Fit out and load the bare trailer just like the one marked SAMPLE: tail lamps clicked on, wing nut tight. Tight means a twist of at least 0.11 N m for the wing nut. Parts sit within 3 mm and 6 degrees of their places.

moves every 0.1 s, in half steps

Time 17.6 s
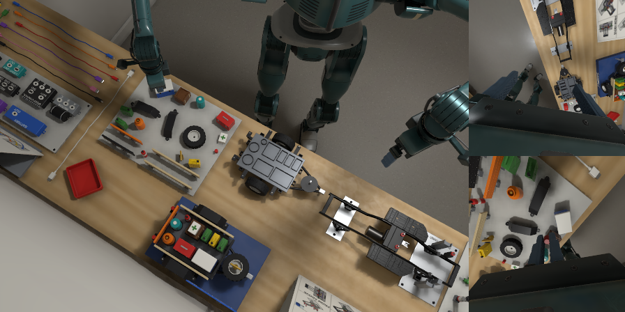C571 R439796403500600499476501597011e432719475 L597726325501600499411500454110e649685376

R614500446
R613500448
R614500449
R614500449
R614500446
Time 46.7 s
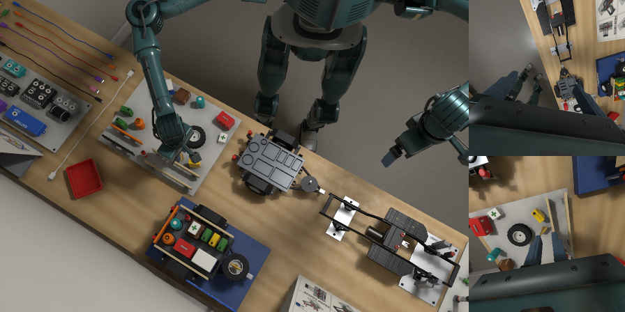C571 R452798349501600500448500414020e437729422 L597726325500600499411500454110e649685377

R403554534
R435562522
R469554510500500500500
R493532502
R499512501
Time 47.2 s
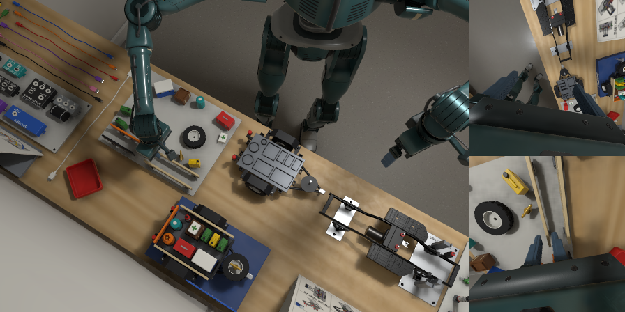C571 R437811355501600500448500414020e436732426 L597726325501600499411500454110e649685377

hold
R500500500
R500502500
R500518500
R499534501
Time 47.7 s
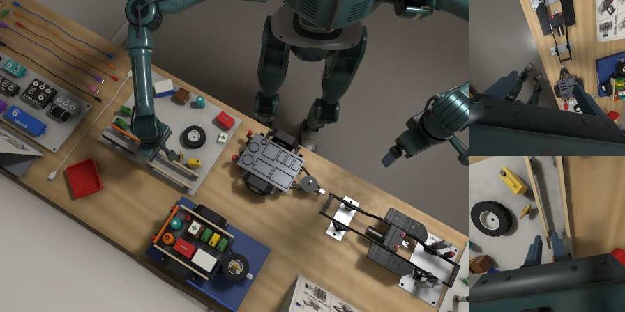C571 R437814355500600500448500415020e436733426 L597726325500600499411500454110e649685377

R500536500
R500528500
R500516500
R500506500
hold
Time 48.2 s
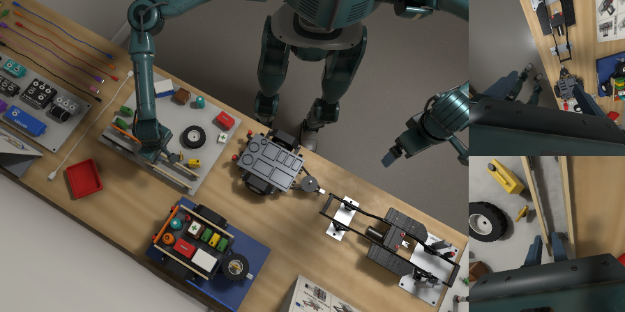C571 R437819355500600500448500415020e437735424 L597726325501600499411500454110e649685377

R500500500500500500480
hold
hold
hold
hold
hold
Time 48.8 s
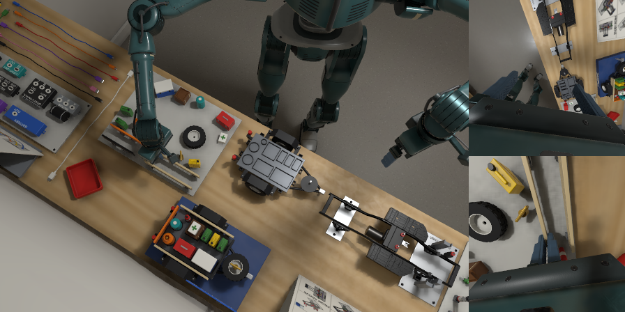C571 R437819355500600500448500415005e437735424 L597726325501600499411500454110e649685377

R500488500
R500474500
R500454500
R503434500
R520412502e488464516
